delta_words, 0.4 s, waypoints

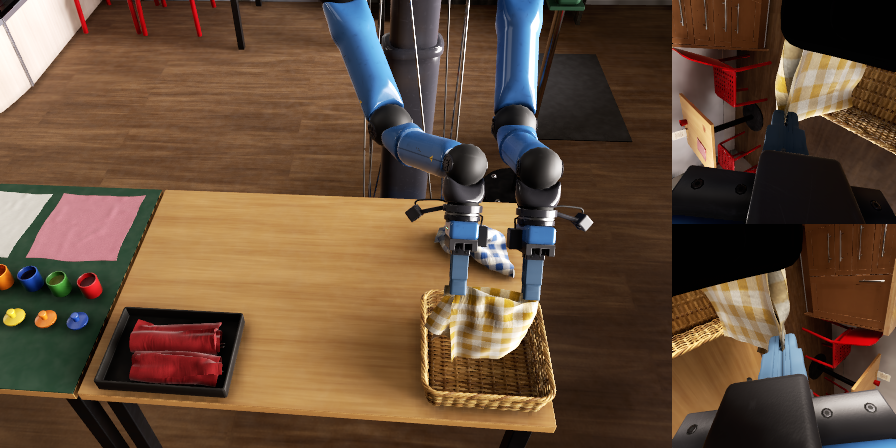R 193 852 660, -7 75 -66, -7 -66 -75, 4. L 323 854 646, -7 76 -65, 8 66 75, 2. Base. Camera 1156, -2 72 70, 100 3 0

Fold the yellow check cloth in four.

R down 38 open 1 L down 38 open 3 B500500500
